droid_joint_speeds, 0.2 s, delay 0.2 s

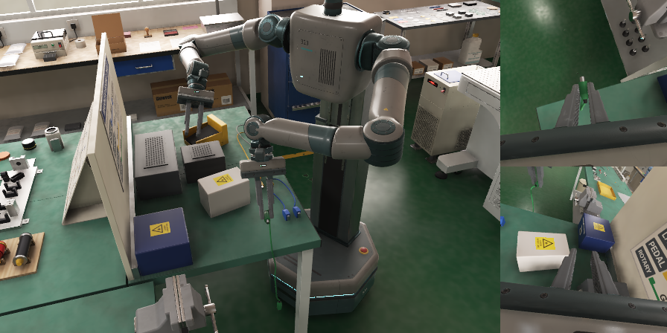R joints 29 72 -40 139 -132 42 11, 546 -238 252, 66 53 -54, 72 -64 26, 29. L joints 80 28 -90 106 -121 102 124, 637 176 161, 29 32 -90, 74 -67 0, 16. Torso joints 813. Base. Camera 1314 755 968, -59 -56 -58, -66 75 -4

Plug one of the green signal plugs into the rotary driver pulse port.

[0.00, 0.00, 0.00, 0.00, 0.00, 0.00, 0.00, 0.77, 0.00, 0.00, 0.00, 0.00, 0.00, 0.00, 0.00, 1.00, 0.000, 0.000, 0.000, 0.00]
